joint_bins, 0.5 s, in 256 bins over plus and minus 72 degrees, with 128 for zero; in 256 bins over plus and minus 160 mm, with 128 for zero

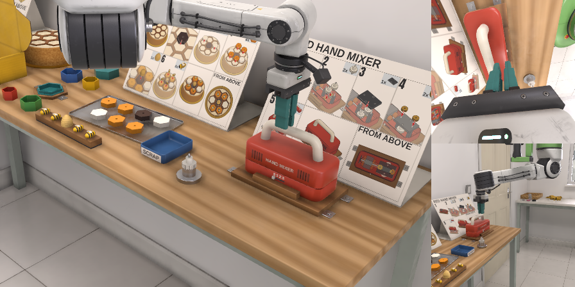R joints -52 81 97 123 101 89 17, 783 -19 174, 0 0 -100, -100 -2 0, 11. Torso joints 532. Base. Camera -162 -635 722, 67 57 -48, 66 -75 3

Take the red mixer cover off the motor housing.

134 123 134 114 135 122 134 136 128 128 128 128
